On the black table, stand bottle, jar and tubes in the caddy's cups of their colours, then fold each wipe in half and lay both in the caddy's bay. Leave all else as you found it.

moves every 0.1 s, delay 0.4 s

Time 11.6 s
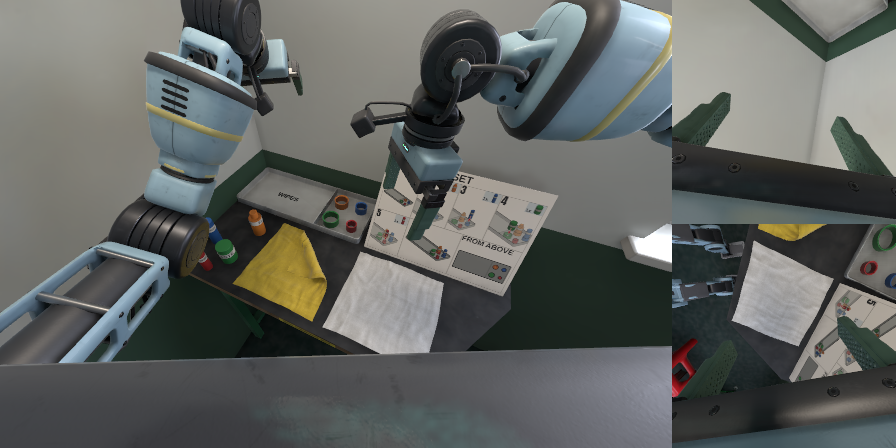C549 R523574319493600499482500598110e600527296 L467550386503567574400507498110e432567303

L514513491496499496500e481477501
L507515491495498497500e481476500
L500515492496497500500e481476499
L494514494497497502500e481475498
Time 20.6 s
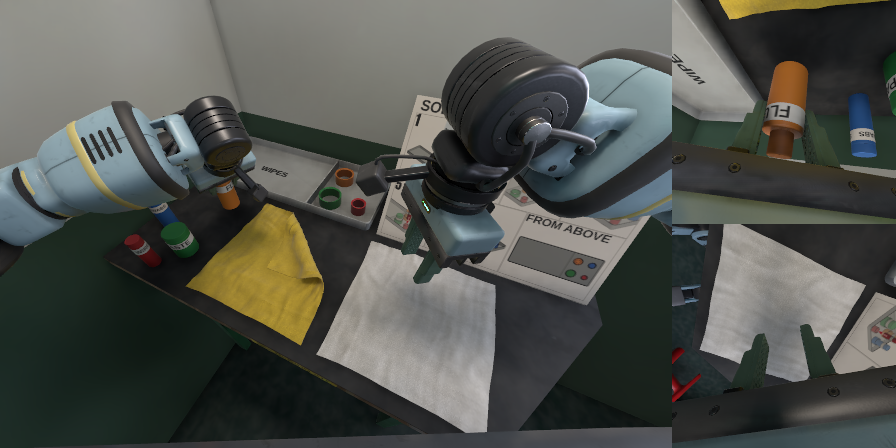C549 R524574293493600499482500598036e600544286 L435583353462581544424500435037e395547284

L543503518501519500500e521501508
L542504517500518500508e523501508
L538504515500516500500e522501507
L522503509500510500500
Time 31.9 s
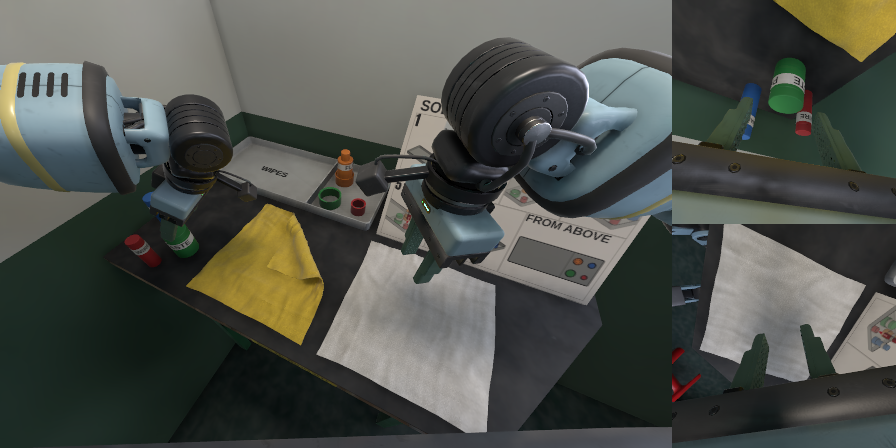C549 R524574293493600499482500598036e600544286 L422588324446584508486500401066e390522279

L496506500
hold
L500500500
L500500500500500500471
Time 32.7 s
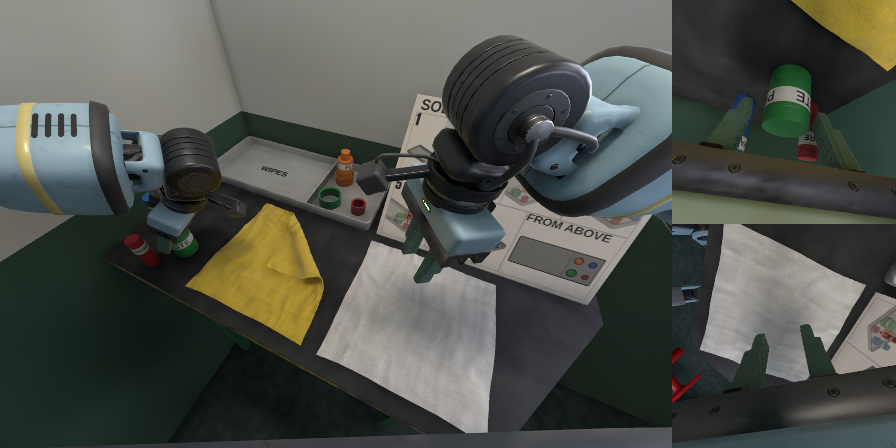C549 R524573293493600499482500598036e600544286 L416596325446584508485500401065e386526278

hold
L500498501
L500490501
L500479501
L503466501500501500500e500481495
L509459503500504500500
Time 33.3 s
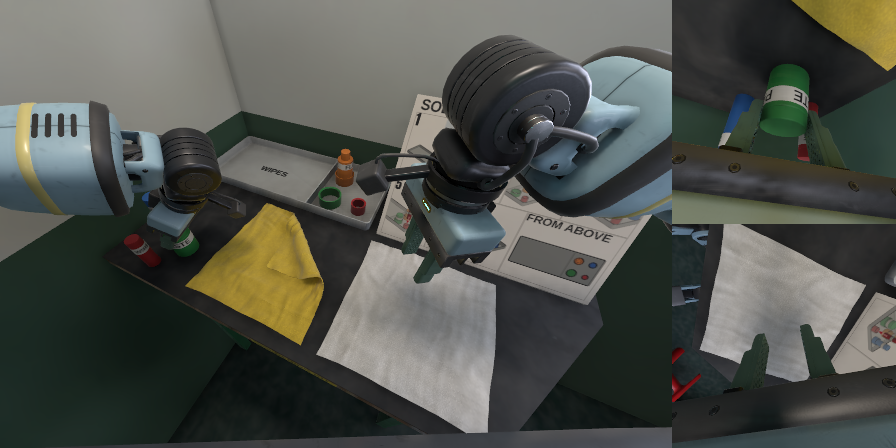C549 R524573293493600499482500598036e600544286 L416596325446584508485500401045e387526278

L522469510500509500500
L535486516500514500500
L541497519500516501500
L542501520500517500500e529499516
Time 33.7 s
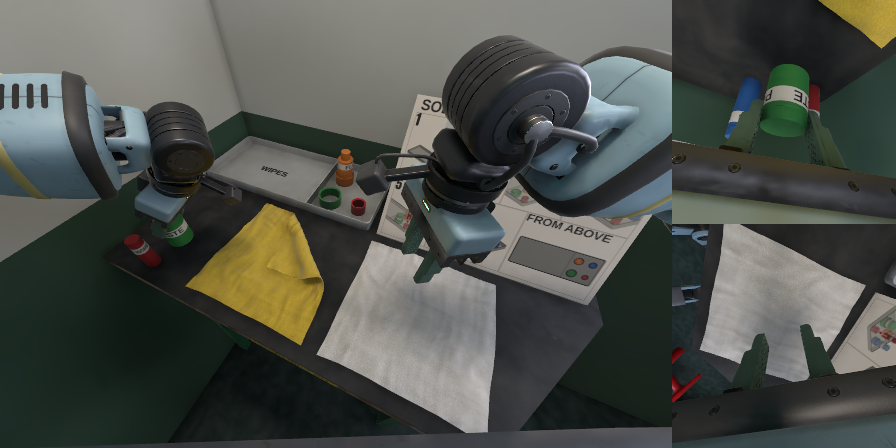C549 R524574293493600499482500598036e600544286 L418584326447584509483500402045e387520276

L543503519500518500500e529498514
L543503518501517500500e528501513
L543503519501517500500e529501512
L542503519500517499500
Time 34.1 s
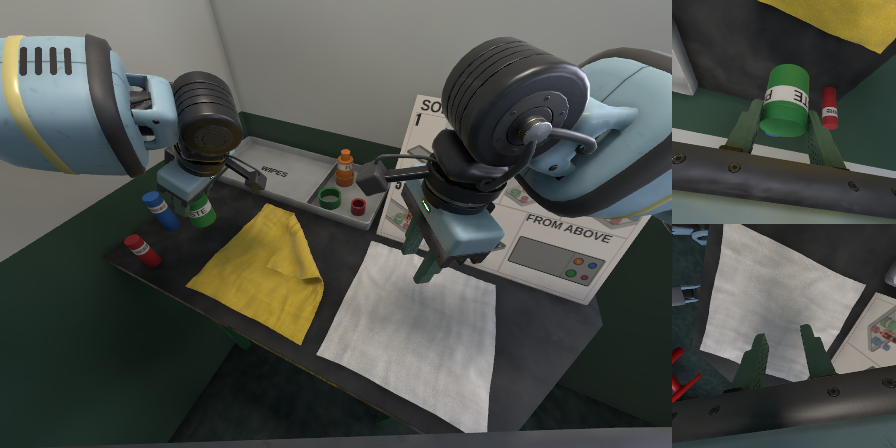C549 R524574293494600499482500598036e600544286 L434580333450584521461499408045e398518282

L543502519500518499500
L543502518500518500500
L543503518500517500500e528504507
L543503518500517500500e529504506
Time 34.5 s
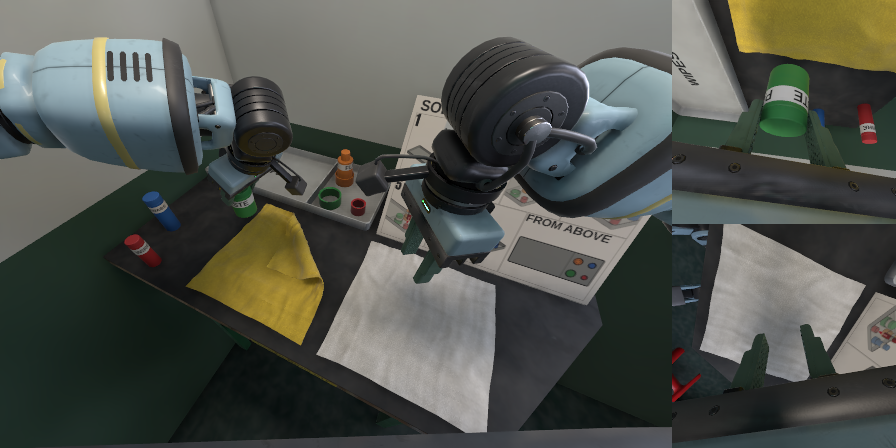C549 R524574293493600499482500598036e600544286 L453582341457584533438500421045e410519288

L544502518500518500500e529505505
L544502518501517499500e527507504
L541502517501516499500e528507504
L537503515500515500500e525507502
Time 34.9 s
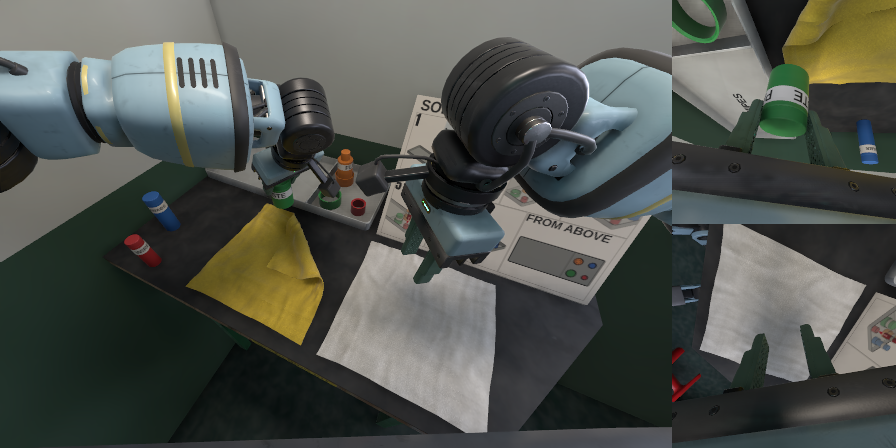C549 R524574293494600499482500598036e600544286 L471583349467584543420499440045e423521291

L528504511500512500500
L519506507500508500500
L509502504
hold
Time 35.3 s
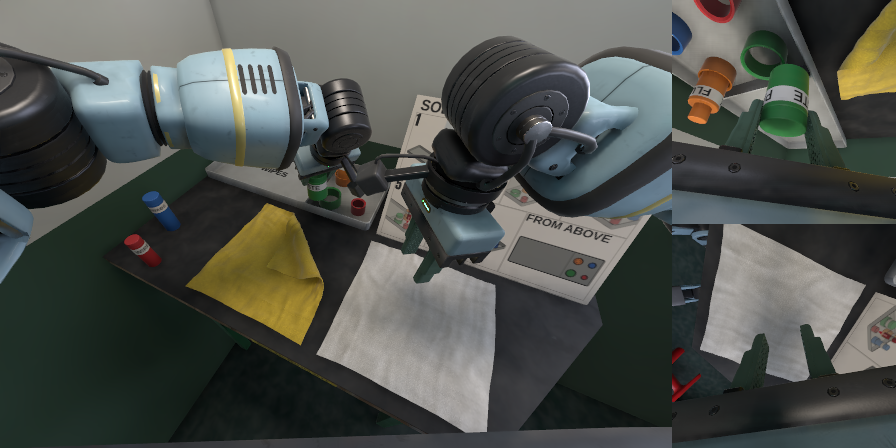C549 R524574293493600499482500598036e600544286 L490585357479584550408500461045e435525292

hold
hold
L496504503
L494508506
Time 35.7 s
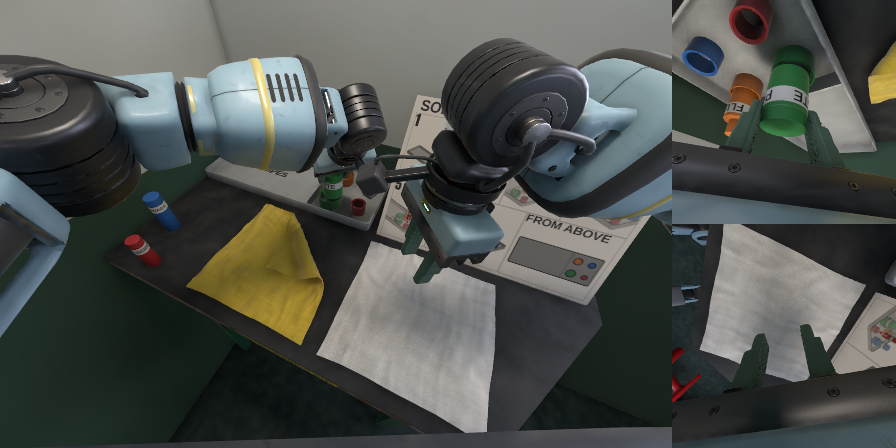C549 R524574293493600499482500598036e600544286 L495586359482584551405500468045e439527293

L495513504
L498514501
L500515500
L500513499
L500507499
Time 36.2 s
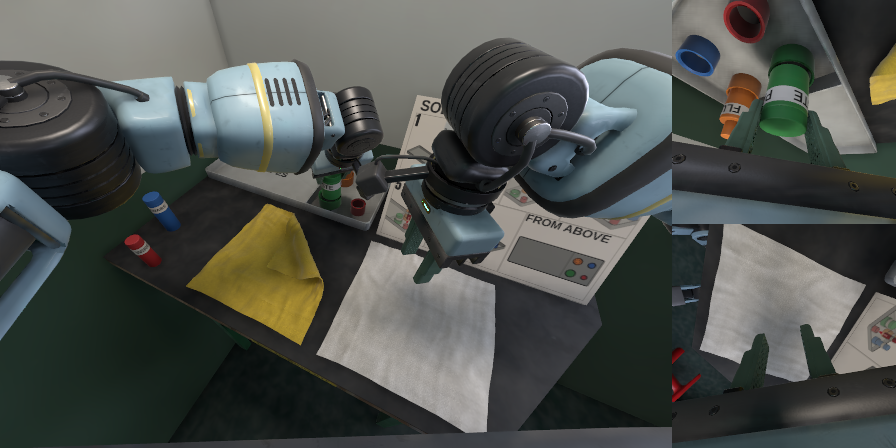C549 R524574293493600499482500598036e600544286 L493589361482584551405500468045e438529293

hold
hold
hold
L500500500500500500516
